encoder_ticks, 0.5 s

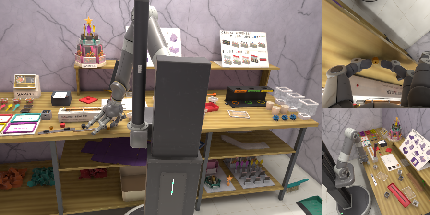R joints -37 31 11 137 -13 -3 -72, 333 334 13, 11 26 -96, -68 73 12, 22, tips 0 -24 158, 30 122 159, 0 21 160, -30 125 157. Torso joints 734. Base. Camera -1008 149 739, 91 -8 -40, -6 -100 7
1631,2402,2172,3603,1896,2013,1232,22,0,-24,158,30,122,159,0,21,160,-30,125,157,734,0,0,2048

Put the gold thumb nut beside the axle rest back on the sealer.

1630,2401,2170,3604,1896,2011,1232,10,0,-18,158,30,125,157,0,14,160,-30,125,157,734,0,0,2048
